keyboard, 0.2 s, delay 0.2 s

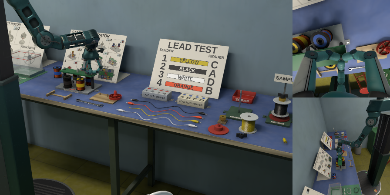R -312 690 1984, 1 100 0, 37 0 -93, 7, tips 0 -12 135, 10 6 134, -10 6 135. Base. Camera 791, 0 39 92, 100 0 0

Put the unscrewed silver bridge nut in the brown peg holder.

> r15 s2 x7
